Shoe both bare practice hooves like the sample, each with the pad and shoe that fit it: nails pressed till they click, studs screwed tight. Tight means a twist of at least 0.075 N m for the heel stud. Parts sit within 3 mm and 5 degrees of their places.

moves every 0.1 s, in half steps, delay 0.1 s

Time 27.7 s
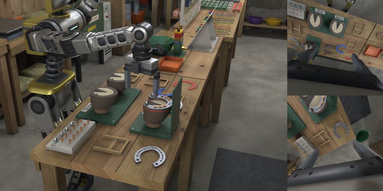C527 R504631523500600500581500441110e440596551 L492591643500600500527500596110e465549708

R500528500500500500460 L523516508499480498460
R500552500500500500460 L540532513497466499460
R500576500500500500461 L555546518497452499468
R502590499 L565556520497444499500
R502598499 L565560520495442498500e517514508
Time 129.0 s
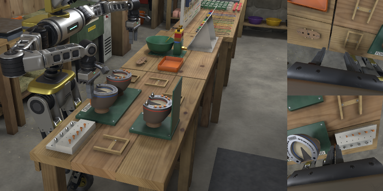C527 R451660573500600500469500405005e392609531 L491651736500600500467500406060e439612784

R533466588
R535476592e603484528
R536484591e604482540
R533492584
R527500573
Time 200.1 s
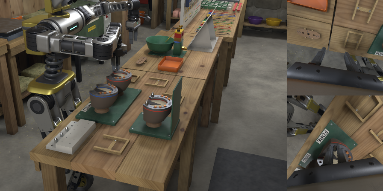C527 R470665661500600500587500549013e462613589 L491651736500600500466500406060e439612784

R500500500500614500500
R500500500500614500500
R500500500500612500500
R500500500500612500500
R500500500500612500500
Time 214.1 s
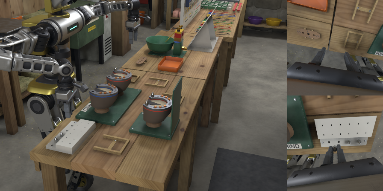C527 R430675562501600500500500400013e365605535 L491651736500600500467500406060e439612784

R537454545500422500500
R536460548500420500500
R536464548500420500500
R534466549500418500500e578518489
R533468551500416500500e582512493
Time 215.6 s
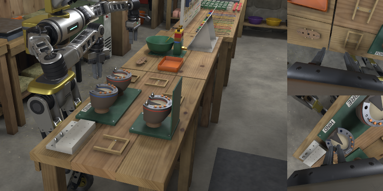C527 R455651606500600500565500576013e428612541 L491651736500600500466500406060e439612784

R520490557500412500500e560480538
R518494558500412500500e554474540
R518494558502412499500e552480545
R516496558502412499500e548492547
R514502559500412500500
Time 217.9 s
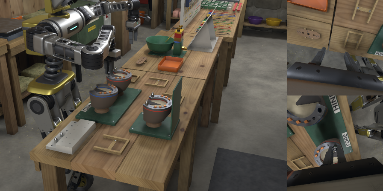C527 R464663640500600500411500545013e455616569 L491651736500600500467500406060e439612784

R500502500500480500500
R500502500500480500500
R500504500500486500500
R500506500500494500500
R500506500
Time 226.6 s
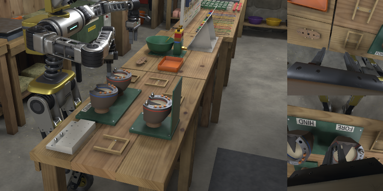C527 R463665640500600500516500599015e455614569 L491651736500600500466500406060e439612784

R500500500500614500500
R500500500500614500500
R500500500500614500500
R500500500500614500500
R500500500500614500500
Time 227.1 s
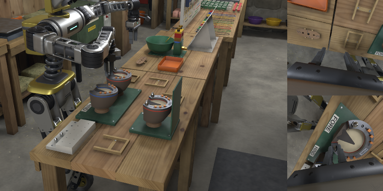C527 R463665640500600500595500531015e455615569 L491651736500600500467500406060e439612784

R500500500500614500500
R500500500500614500500
R500500500500612500500
R500500500500612500500
R502500499500614500500
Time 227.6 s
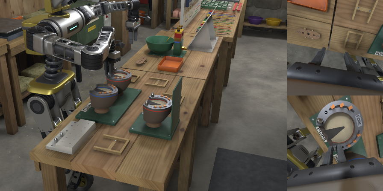C527 R463665640500600500572500431015e455617569 L491651736500600500466500406060e439612784

R502500499500614500500
R501500502500614500500
R501500502500614500500
R500500500500614500500
R500500500500614500500
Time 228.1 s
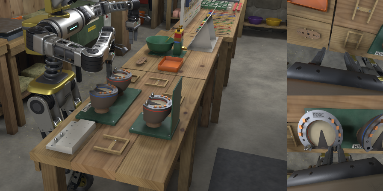C527 R463665640500600500482500402015e454618569 L491651736500600500466500406060e439612784

R500500500500614500500
R500500500500614500500
R500500500500604500500
R500500500500584500500
R500500500500556500500
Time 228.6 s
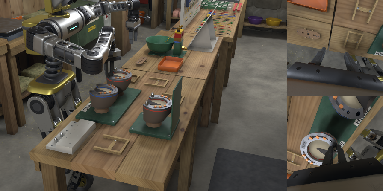C527 R464665640500600500406500465015e454621570 L491651736500600500467500406060e439612784

R500500500500526500500
hold
hold
R500500500500500500510
R500500500500500500508
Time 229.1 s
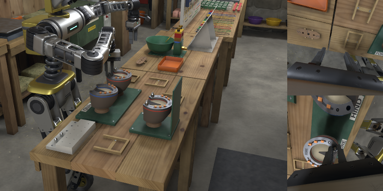C527 R464665640500600500402500482023e454621570 L491651736500600500467500406060e439612784

hold
hold
R500500500500494500500
R500500500500464500500
R500500500500432500500
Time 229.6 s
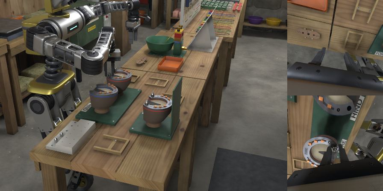C527 R464665641500600500404500471023e454621570 L491651736500600500467500406060e439612784

R500500500500410500500
R500500500500396500500
R500500500500388500500
R500500500500388500500
R500500500500388500500
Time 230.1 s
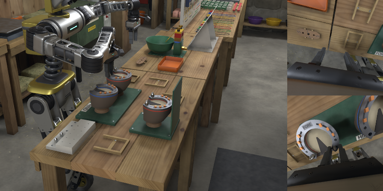C527 R464665641500600500461500408023e454619570 L491651736500600500467500406060e439612784

R500500500500388500500
R500500500500388500500
R500500500500388500500
R500500500500388500500
R500500500500388500500
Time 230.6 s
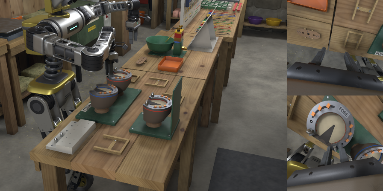C527 R463665641500600500570500429023e455617570 L491651736500600500466500406060e439612784

R500500500500388500500
R500500500500388500500
R500500500500388500500
R500500500500388500500
R500500500500388500500
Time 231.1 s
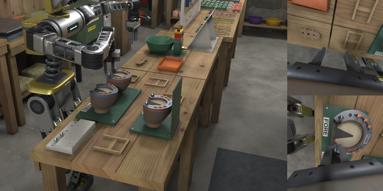C527 R464665641500600500596500528023e455615569 L491651736500600500466500406060e439612784

R500500500501388502500
R500500500501388502500
R500500500500388500500
R499500498500388500500
R500500500500388500500
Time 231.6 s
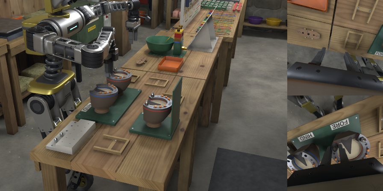C527 R463665641500600500532500595023e455614569 L491651736500600500466500406060e439612784

R500500500500388500500
R500500500500386500500
R500500500500386500500
R500500500500392500500
R500500500500408500500
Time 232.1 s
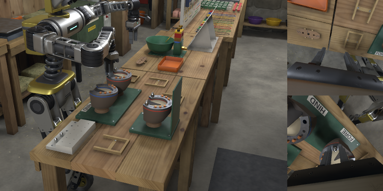C527 R463665640500600500432500573023e455613569 L491651736500600500467500406060e439612784

R500500500500428500500
R500500500500460500500
R500500500500488500477
hold
hold
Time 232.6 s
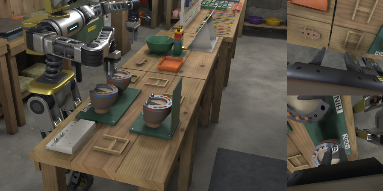C527 R463665640500600500407500537013e455613569 L491651736500600500467500406060e439612784

hold
R500500500500506500500
R500500500500534500500e501492502
R500500500500566500500
R500500500500592500500
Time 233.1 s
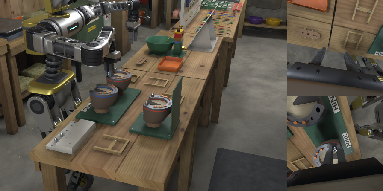C527 R463665640500600500420500560013e455612569 L491651736500600500466500406060e439612784

R500500500500606500500
R500500500500610500500
R500500500500612500500
R500500500500612500500
R500500500500612500500
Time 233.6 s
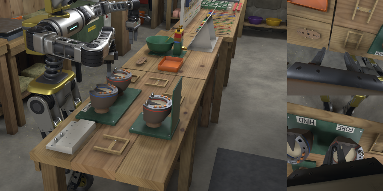C527 R463665640500600500511500599013e455613569 L491651736500600500467500406060e439612784

R500500500500612500500
R500500500500612500500
R500500500500612500500
R500500500500612500500
R500500500500612500500
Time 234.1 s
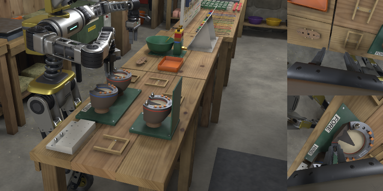C527 R463665640500600500588500547013e455615569 L491651736500600500467500406060e439612784

R500500500500612500500
R500500500500612500500
R500500500500614500500
R500500500500614500500
R500500500500612500500
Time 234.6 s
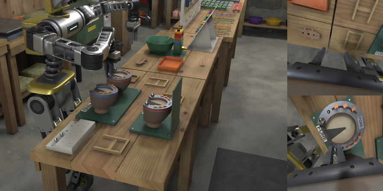C527 R463666640500600500583500444013e455616569 L491651736500600500467500406060e439612784

R500500500500612500500
R500500500500612500500
R500500500500612500500
R500500500500612500500
R500500500500612500500
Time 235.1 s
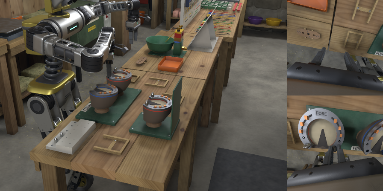C527 R463666640500600500480500402013e454619570 L491651736500600500467500406060e439612784

R500500500500612500500
R500500500500612500500
R500500500500610500500
R500500500500594500500
R500500500500572500500e500498500
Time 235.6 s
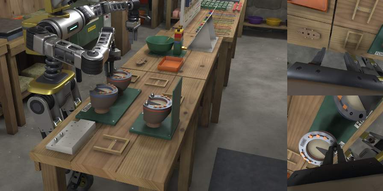C527 R463666640500600500406500465013e454622570 L491651736500600500467500406060e439612784

R500500500500540500500
hold
hold
R500500500500500500510
hold
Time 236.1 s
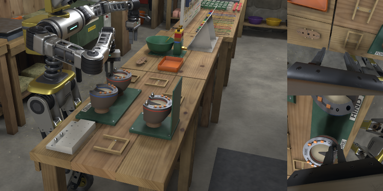C527 R463666640500600500402500482018e454621570 L491651736500600500466500406060e439612784

hold
hold
R500500500500494500500
R500500500500466500500
R500500500500434500500
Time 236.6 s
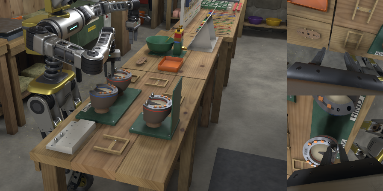C527 R463666640500600500404500471023e454621570 L491651736500600500467500406060e439612784

R500500500500410500500
R500500500500396500500
R500500500500390500500
R500500500500388500500
R500500500500388500500
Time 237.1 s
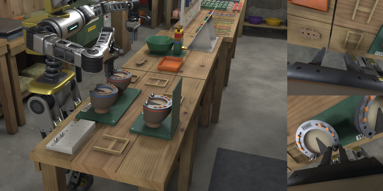C527 R463666641500600500470500405023e454619570 L491651736500600500467500406060e439612784

R500500500500390500500
R500500500500390500500
R500500500500388500500
R500500500500388500500
R500500500500390500500
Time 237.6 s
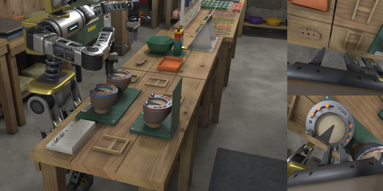C527 R463666641500600500569500428023e455617569 L491651736500600500467500406060e439612784

R500500500500390500500
R500500500500390500500
R500500500500390500500
R500500500500388500500
R500500500500388500500
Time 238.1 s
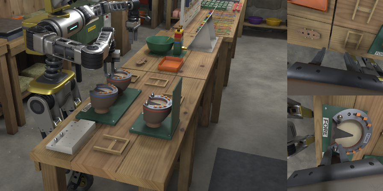C527 R463666641500600500597500525023e455615569 L491651736500600500466500406060e439612784

R500500500500390500500
R500500500500390500500
R500500500500388500500
R500500500498388501500
R500500500498390501500
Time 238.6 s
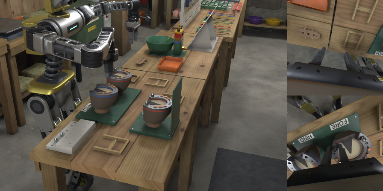C527 R463666640500600500525500597023e455614569 L491651736500600500466500406060e439612784

R500500500500390500500
R500500500500392500500
R500500500500408500500
R500500500500430500500
R500500500500460500500
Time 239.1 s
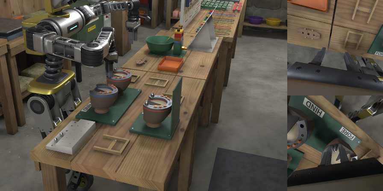C527 R463666641500600500444500583023e455613569 L491651736500600500466500406060e439612784

R500500500500486500477
hold
hold
hold
R500500500500506500500
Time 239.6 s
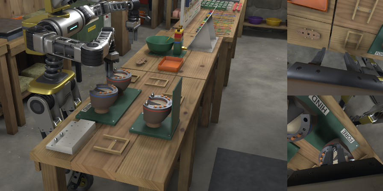C527 R463666641500600500435500576013e455613569 L491651736500600500467500406060e439612784

R500500500500536500500
R500500500500568500500
R500500500500590500500
R500500500500604500500
R500500500500612500500
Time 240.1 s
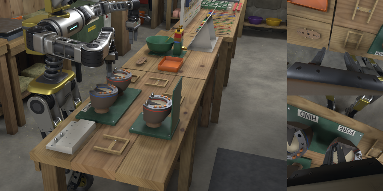C527 R463666641500600500496500600013e455614569 L491651736500600500467500406060e439612784

R500500500500612500500
R500500500500612500500
R500500500500612500500
R500500500500612500500
R500500500500612500500e500502500
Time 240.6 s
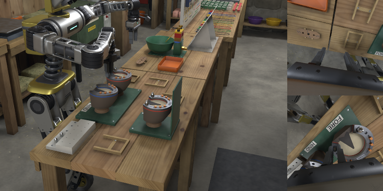C527 R463666640500600500586500551013e455615569 L491651736500600500466500406060e439612784

R500500500500612500500
R500500500500612500500
R500500500500612500500
R500500500500612500500
R500500500500612500500
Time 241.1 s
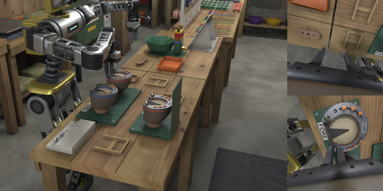C527 R463666640500600500586500449013e455617569 L491651736500600500467500406060e439612784

R500500500500612500500
R500500500500612500500
R500500500500612500500
R500500500500612500500
R500500500500612500500
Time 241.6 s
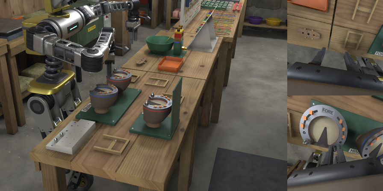C527 R463666640500600500497500400013e454619569 L491651736500600500466500406060e439612784

R500500500500612500500
R500500500500610500500
R500500500500594500500e500500500
R500500500500572500500
R502500499500540500500
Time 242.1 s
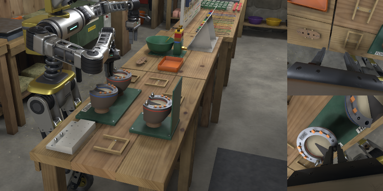C527 R463666641500600500422500437013e454620570 L491651736500600500467500406060e439612784

R502500499500516500500
hold
hold
R500500500500502500512
hold
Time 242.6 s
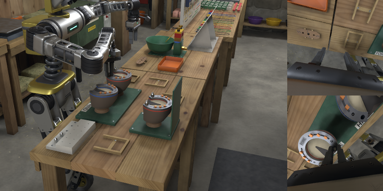C527 R463666640500600500415500447026e454621569 L491651736500600500467500406060e439612784

hold
hold
R500498500
R500486500
R500474500
R499464494500498500500e502462495
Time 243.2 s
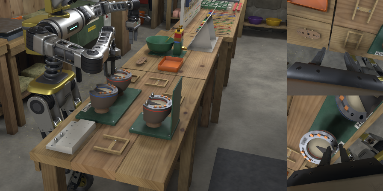C527 R463663640500600500415500447026e454619570 L491651736500600500466500406060e439612784

R497460484500496500500e496450486
R495466457500492500500e478466459
R490476430500486500500e458484437 Le500500500
R484486411500482500500
R478494403500480500500
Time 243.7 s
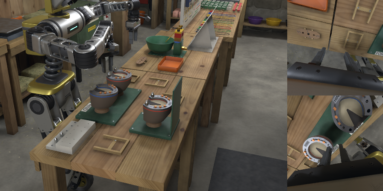C527 R462655629500600500420501440026e450612561 L491650736500600500467500406060e439612784

R473502401498480501500
R472506403498480501500
R468510405498480501500
R466512404500480500500
R462514405500480500500
